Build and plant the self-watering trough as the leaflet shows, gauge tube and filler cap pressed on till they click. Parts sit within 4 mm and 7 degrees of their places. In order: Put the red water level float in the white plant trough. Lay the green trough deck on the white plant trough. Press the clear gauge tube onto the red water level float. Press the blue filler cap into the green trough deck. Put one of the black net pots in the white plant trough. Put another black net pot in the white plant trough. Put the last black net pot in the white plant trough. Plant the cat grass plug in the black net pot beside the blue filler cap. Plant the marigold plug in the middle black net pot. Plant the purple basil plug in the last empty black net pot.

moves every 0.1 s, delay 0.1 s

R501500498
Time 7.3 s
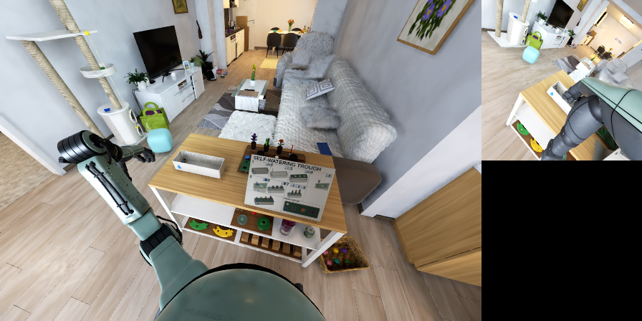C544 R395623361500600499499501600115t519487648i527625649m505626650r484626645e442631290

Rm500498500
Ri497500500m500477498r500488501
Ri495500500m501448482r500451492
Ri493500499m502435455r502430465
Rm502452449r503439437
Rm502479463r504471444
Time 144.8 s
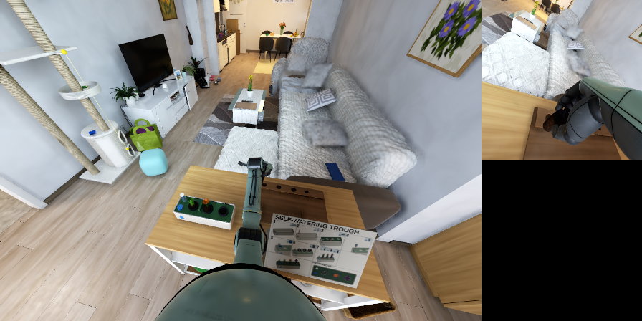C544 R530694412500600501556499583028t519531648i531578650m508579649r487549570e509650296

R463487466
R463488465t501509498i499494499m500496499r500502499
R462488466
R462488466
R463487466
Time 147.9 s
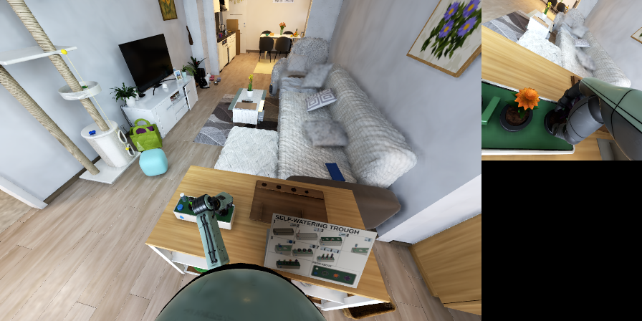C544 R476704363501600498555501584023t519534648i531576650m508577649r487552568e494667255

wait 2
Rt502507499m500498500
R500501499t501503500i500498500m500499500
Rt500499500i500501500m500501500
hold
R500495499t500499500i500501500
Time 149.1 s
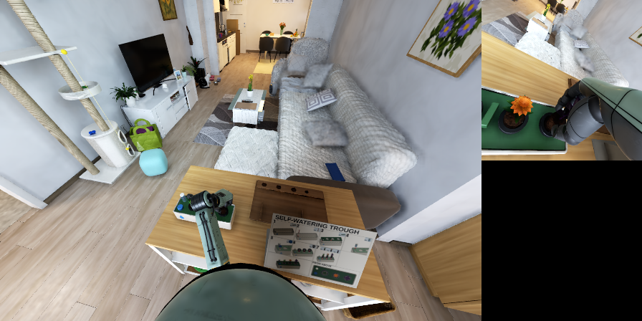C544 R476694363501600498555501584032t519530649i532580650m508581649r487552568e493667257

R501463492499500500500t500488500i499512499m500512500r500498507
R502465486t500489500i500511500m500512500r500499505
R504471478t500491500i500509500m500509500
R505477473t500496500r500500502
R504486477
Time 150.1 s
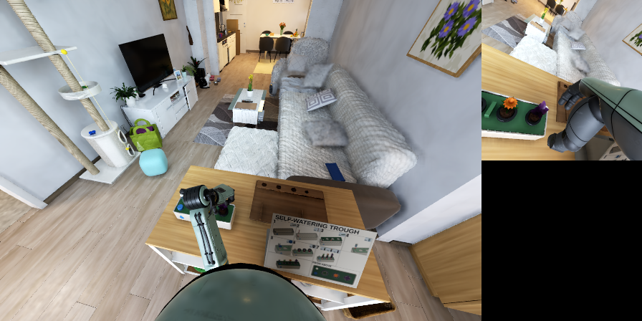C544 R479670350501600498555502584069t519512649i531601650m508600649r487548579e492666259

R500500498
hold
hold
R500500498
hold
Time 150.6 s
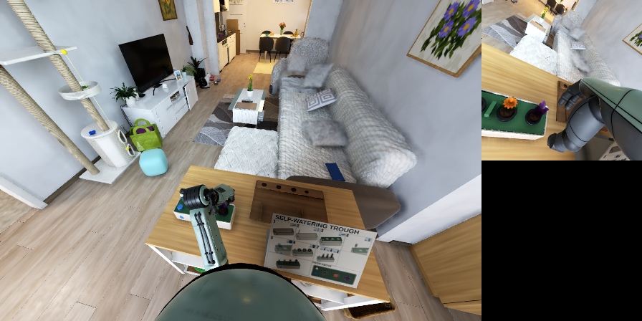C544 R479670350501600497555502584069t519512649i531601650m508600649r487548579e492666259

hold
hold
hold
hold
hold
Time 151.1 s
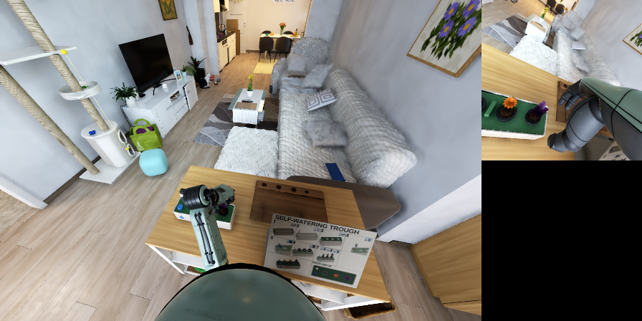C544 R479670350501600497555502584069t519512649i531601650m508600649r487548579e492666259

done
